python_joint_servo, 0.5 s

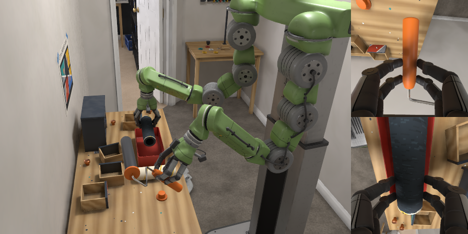R joints 23 -11 47 76 50 -140 37, 441 -374 135, 0 -8 -100, 99 -14 1, 48, tips 18 -32 146, 18 33 146, -18 32 146, -18 -32 146. L joints -5 -6 12 126 142 115 52, 519 160 240, 62 -5 -79, 9 100 0, 21, tips 18 19 146, 18 -18 146, -18 -18 146, -18 19 146. Torso joints 784. Base. Camera 763 1011 938, -28 -83 -48, -95 31 1
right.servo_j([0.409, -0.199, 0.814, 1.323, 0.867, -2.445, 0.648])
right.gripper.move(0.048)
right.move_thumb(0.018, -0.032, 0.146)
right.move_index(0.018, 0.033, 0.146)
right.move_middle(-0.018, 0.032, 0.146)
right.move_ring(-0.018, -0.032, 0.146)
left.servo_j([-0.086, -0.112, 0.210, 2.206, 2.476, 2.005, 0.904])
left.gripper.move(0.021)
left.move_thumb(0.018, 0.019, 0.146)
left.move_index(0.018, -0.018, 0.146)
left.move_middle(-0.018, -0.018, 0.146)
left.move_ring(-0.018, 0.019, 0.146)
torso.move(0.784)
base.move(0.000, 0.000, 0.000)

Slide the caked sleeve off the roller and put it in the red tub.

right.servo_j([0.422, -0.190, 0.801, 1.314, 0.850, -2.437, 0.632])
right.gripper.move(0.034)
right.move_thumb(0.018, -0.010, 0.139)
right.move_index(0.018, -0.001, 0.134)
right.move_middle(-0.018, -0.002, 0.134)
right.move_ring(-0.018, 0.002, 0.134)
left.servo_j([-0.086, -0.114, 0.208, 2.210, 2.478, 1.999, 0.907])
left.gripper.move(0.006)
left.move_thumb(0.018, -0.004, 0.135)
left.move_index(0.019, 0.015, 0.130)
left.move_middle(-0.018, 0.018, 0.125)
left.move_ring(-0.017, -0.018, 0.125)
